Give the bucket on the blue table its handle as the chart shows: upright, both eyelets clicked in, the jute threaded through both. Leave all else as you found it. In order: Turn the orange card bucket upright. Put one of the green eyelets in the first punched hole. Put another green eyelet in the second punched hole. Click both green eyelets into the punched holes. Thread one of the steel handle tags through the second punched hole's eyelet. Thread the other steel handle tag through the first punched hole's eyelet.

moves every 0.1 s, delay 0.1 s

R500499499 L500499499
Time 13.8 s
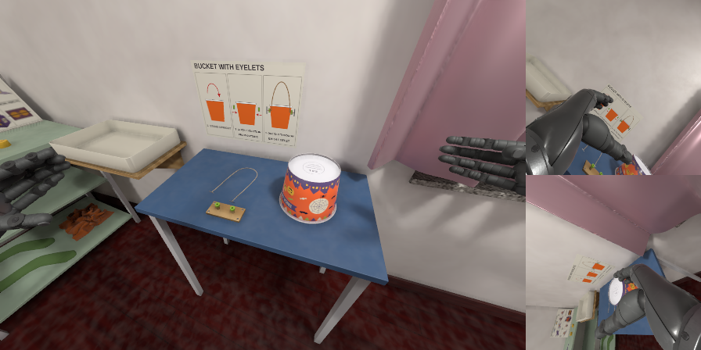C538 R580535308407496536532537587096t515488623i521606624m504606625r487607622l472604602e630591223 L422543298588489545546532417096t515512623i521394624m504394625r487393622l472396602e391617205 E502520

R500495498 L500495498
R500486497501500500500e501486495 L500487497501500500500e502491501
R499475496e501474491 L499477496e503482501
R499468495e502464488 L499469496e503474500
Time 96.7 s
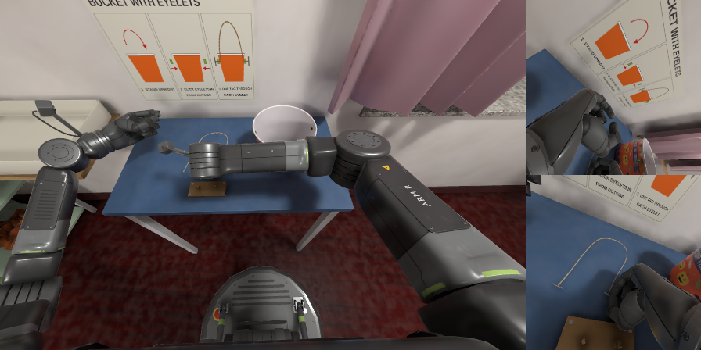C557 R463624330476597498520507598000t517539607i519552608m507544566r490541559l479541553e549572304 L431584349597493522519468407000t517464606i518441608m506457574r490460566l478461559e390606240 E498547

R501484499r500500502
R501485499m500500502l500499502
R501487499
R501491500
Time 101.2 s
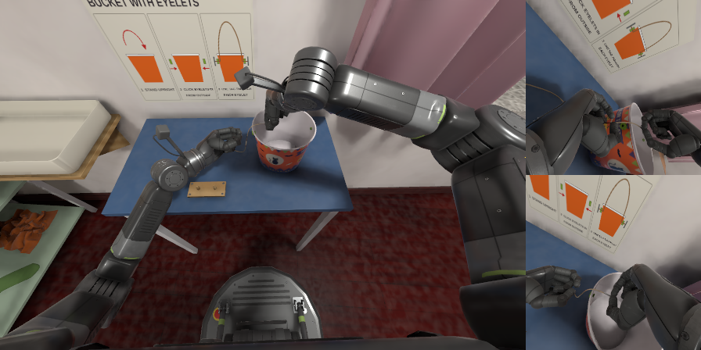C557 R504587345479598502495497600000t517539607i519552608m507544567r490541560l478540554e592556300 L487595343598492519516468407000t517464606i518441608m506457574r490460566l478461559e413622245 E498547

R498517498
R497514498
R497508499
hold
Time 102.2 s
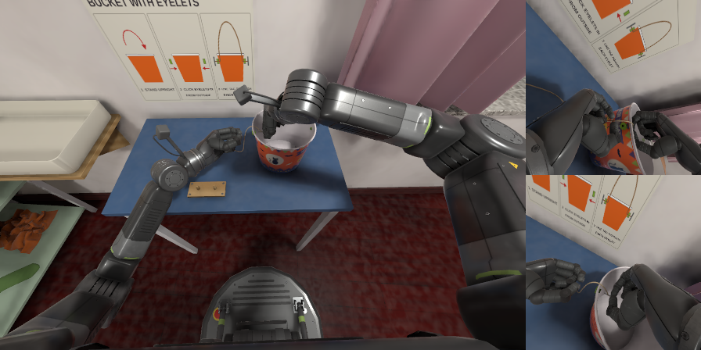C557 R503594344478598502495497600000t517539607i519552608m507544567r490541560l478540554e591561300 L487595343598492519516468407000t517464606i518441608m506457574r490460566l478461559e413622245 E498547

R497499499500501500500 L504498488
R496499499 L506498488
R495499499 L510497492
R495499498 L512498497
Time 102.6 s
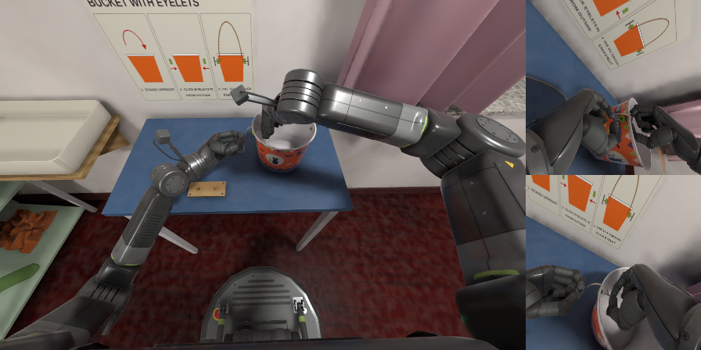C557 R502594345479598502496497600000t517539607i519552608m507544567r490541560l478540554e590561300 L489595339598492519516468407000t517464606i518441608m506457574r490460566l478461559e414623242 E498547

R496499498 L512497502
R497499499 L509498504
L505498507
L502499508
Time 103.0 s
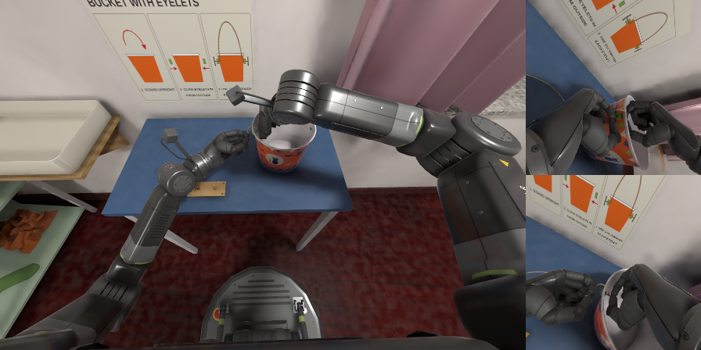C557 R500594344479598502496497600000t517539607i519552608m507544567r490541560l478540554e589561301 L493594340598491519516468407000t517464606i518441608m506457574r490460566l478461559e418624243 E498547

L500499508i500501499
L500499506
L500499504
Li500501500
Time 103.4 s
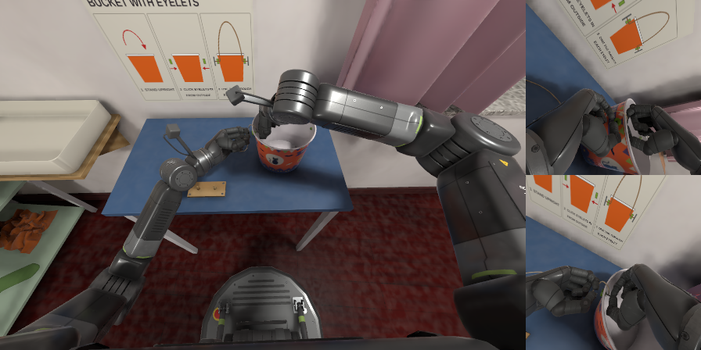C557 R500594344479598502496497600000t517539607i519552608m507544567r490541560l478540554e588561301 L493594343598492519516468407000t517464606i518441608m506457574r490460566l478461559e418623246 E498547

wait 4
R499499499
R497499499 L502498499
R496499498e496497502
R495499498e496497502 L503498499
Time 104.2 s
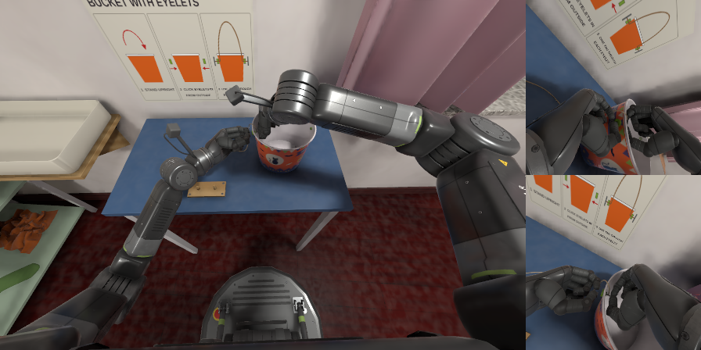C557 R500594344478598502496497600000t517539607i519552608m507544567r490541560l478540554e588561301 L493594343598492519516468407000t517464606i518442608m506457574r490460566l478461559e419623246 E498547

R495499499e496498502 L503499499
R496499499
R498499499
hold
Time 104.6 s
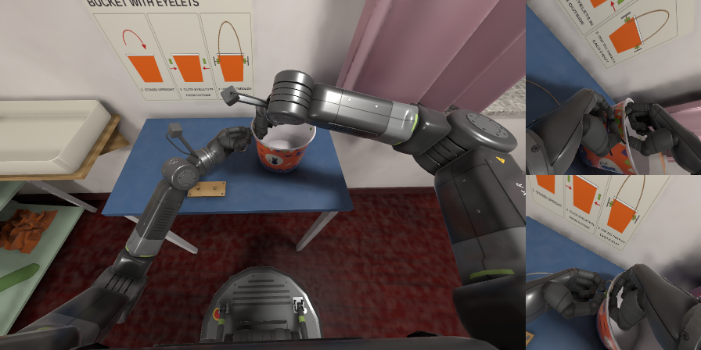C557 R498594344479598502496497600000t517539607i519552608m507544567r490541560l478540554e586560302 L495594343598492519516468407000t517464606i518442608m506457574r490460566l478461559e420624247 E498547

hold
hold
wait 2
Lt500497500i500505500
hold
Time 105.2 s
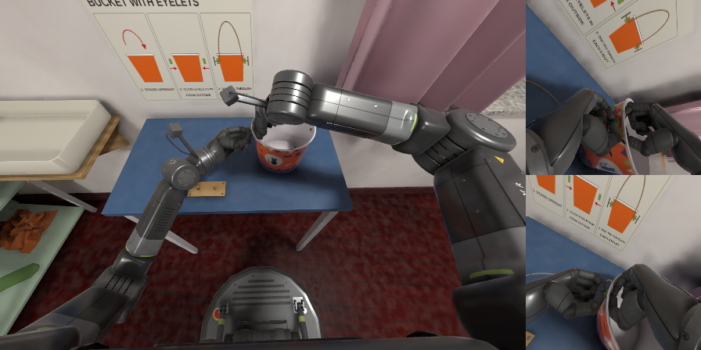C557 R498594344479598502496497600000t517539607i519552608m507544567r490541560l478540554e586560302 L495594343598492519516468407000t517463606i518442608m506457574r490460566l478461559e420624247 E498547

Lt500497500i501505500
Lt500497500i501504499
Lt500497500
Lt500497500i500501500
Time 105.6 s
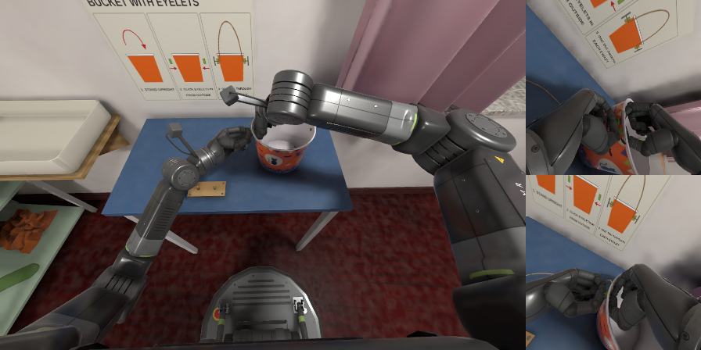C557 R498594344479598502496497600000t517539607i519552608m507544567r490541560l478540554e586560302 L494594343598492519516468407000t517460606i519447608m506456574r490460566l478461559e420624247 E498547

Lt500500499i500502499
Lt501498498i501504498m500500498r500500498l500500498
Rm499500501 Lt501498497m500500497r500500497
Lt501496497i501505497m500500497l501500497
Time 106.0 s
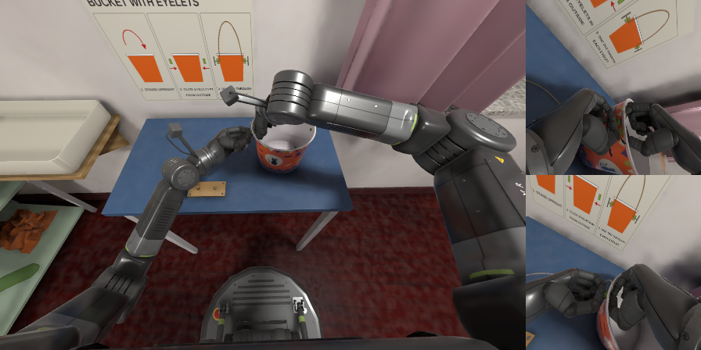C557 R498594344478598502496497600000t517539607i519552608m507544567r490541560l478540554e586560302 L494594343598492519516468407000t518460606i520448608m506456573r490460565l478461558e420624247 E498547

Lt500495497i500505497m500500497r500500497
Lt500494497m500500497r500500497l501499498
Li501506497m500500497l501499498
Lt501494497m500500497r500500497l500500498
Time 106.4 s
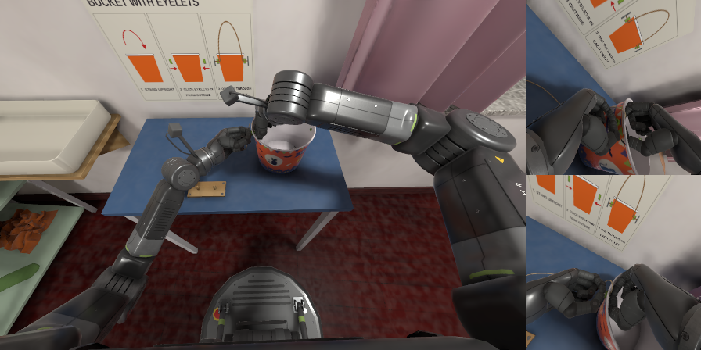C557 R498594344479598502496497600000t517539607i519552608m506544568r490541560l478540554e586560302 L494594343598492519516468407000t517460606i519448608m506456569r490460561l479460556e420624247 E498547

Rt500501499i500499499 Lm500500497l500500498
Rt500499500i500501500
Lm500500497r500499498l500499498
Rt500495500i499506500m500500502r500500502l500500502
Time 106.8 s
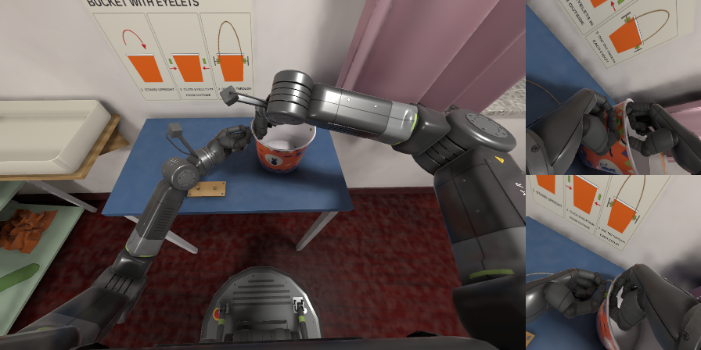C557 R498594344478598502496497600000t517539606i519553608m506544568r490541560l478540554e586560302 L494594343598492519516468407000t517460606i520448608m506456566r490460559l479460553e420624247 E498547

Ri499506500
Rm500500502 Lt501493497i500506496m500499498r499499498l500499499
Rr500499501
Rt501498500l501499501
